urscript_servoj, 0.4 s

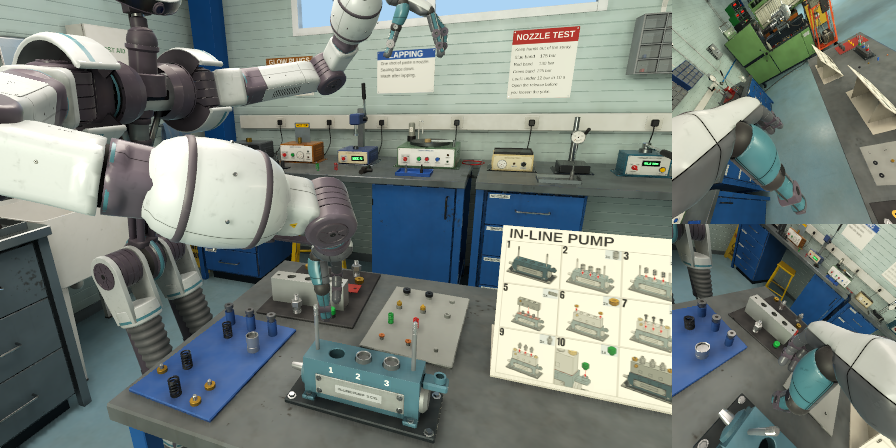R joints 93 52 -103 99 119 -56 -73, 588 -170 140, 1 -1 -100, -27 96 -1, 47, tips 21 24 153, 33 92 154, 9 92 154. L joints 107 61 -58 106 71 -106 51, 636 371 637, -1 0 -100, -96 -27 1, 119, tips 21 14 152, 30 -130 154, 6 -130 154. Torso joints 556. Base. Camera 873 -817 540, -36 88 -32, 93 37 -3
servoj([1.6148, 0.9071, -1.7944, 1.7279, 2.0773, -0.9792, -1.2820]) # right
rq_move(154) # right
set_thumb([0.021, 0.024, 0.153]) # right
set_index([0.033, 0.092, 0.154]) # right
set_middle([0.009, 0.092, 0.154]) # right
servoj([1.8619, 1.0627, -1.0147, 1.8499, 1.2434, -1.8459, 0.8977]) # left
rq_move(0) # left
set_thumb([0.021, 0.014, 0.152]) # left
set_index([0.030, -0.130, 0.154]) # left
set_middle([0.006, -0.130, 0.154]) # left
set_torso([0.556])
set_base([0.000, 0.000, 0.0000])

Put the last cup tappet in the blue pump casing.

servoj([1.5953, 0.9679, -1.8307, 1.9187, 2.0189, -1.0100, -1.3582]) # right
rq_move(155) # right
set_index([0.034, 0.092, 0.154]) # right
servoj([1.8635, 1.0621, -1.0143, 1.8500, 1.2424, -1.8466, 0.8977]) # left
set_base([0.000, 0.000, 0.0003])
